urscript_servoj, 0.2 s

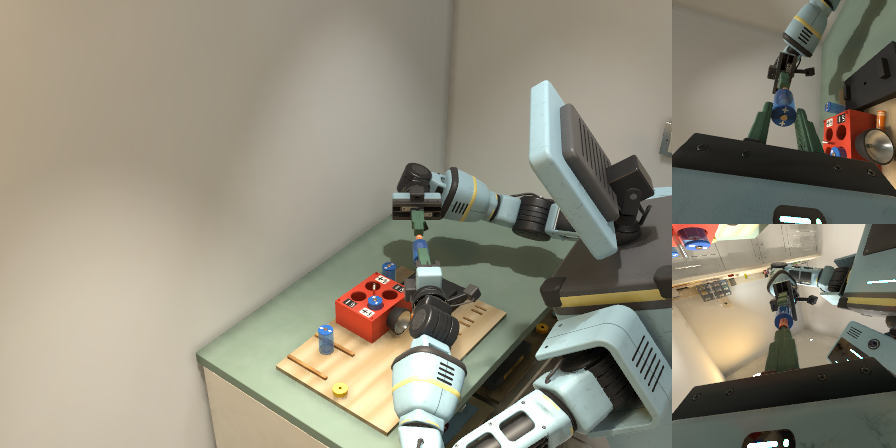R joints 97 13 -44 59 139 -92 -70, 539 -3 1106, -53 85 -1, -85 -53 -1, 0. L joints 78 60 -48 137 -135 21 -56, 476 96 1106, 56 -83 0, 1 1 -100, 32. Torso joints 391. Base. Camera -110 1240 2031, 48 -69 -54, -83 -56 -3
servoj([1.6857, 0.2298, -0.7694, 1.0360, 2.4245, -1.6054, -1.2284]) # right
rq_move(255) # right
servoj([1.3578, 1.0522, -0.8342, 2.3883, -2.3578, 0.3730, -0.9814]) # left
rq_move(181) # left
set_torso([0.391])
set_base([0.000, 0.000, 0.0000])

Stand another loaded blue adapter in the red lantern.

servoj([1.6822, 0.2250, -0.7736, 1.0549, 2.4208, -1.5955, -1.2135]) # right
rq_move(254) # right
servoj([1.3566, 1.0524, -0.8335, 2.3883, -2.3587, 0.3720, -0.9814]) # left
rq_move(255) # left
set_base([0.000, 0.000, 0.0003])
